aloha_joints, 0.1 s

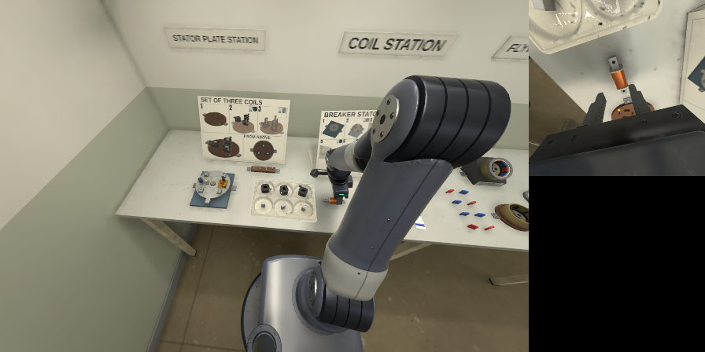R joints 6 29 109 -26 43 -77, 409 -100 915, 0 -30 -96, 100 1 -1, 44. Torso joints 513. Base. Head 6 53. Camera 15 161 1531, 60 6 -79, 10 -100 0
[0.099, 0.509, 1.911, -0.448, 0.747, -1.341, 0.40, 0.513, 0.000, 0.000, 0.000, 0.098, 0.918]

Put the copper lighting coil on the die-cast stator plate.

[0.097, 0.518, 1.906, -0.450, 0.743, -1.337, 0.40, 0.513, 0.000, 0.000, 0.000, 0.097, 0.918]
